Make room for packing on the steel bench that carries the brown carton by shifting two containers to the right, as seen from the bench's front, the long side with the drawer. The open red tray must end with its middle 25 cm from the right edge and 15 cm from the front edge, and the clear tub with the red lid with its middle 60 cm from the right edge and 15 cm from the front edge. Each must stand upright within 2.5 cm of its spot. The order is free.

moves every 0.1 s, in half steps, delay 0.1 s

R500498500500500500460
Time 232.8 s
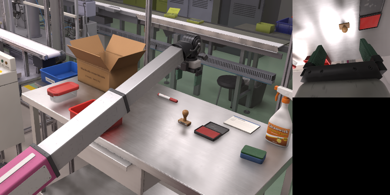C525 R552663652500600500575501434094e537622633

R491500498500494500460
R479502494500486500464
R465504493500476500500
R453506492500468500500
R447508490500462500500
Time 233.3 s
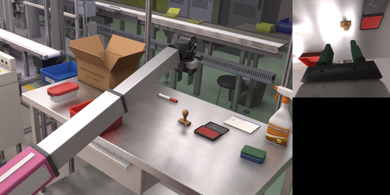C525 R545664651500600500585501447050e530623632

R446508488500460500500
R445506490500462500500
R445506490500462500500
R447508490500462500500
R447508490500462500500
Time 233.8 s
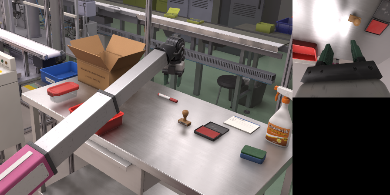C525 R531667648500600500598500480050e516626629

R445508490500462500500
R445508490499462502500
R446508488499462502500
R447508490500462500500
R446508488500462500500
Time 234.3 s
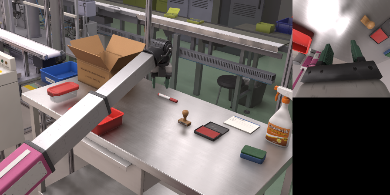C525 R515670645500600500598500518050e502628626

R446508488500462500500
R447508490500462500500
R447508490500462500500
R445508490500462500500
R445508490500462500500
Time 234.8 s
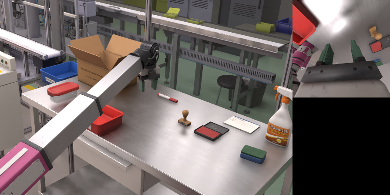C525 R500672643500600500586500551050e489631623

R447508490500462500500
R447508490499462502500
R439510488499468502500
R425512485500476500500
R411514481500486500500
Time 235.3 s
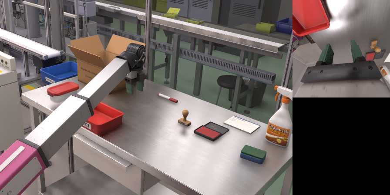C525 R485675640500600500569500572050e473634620

R399516480
R395518479
R392518479
R392518479
R392518479
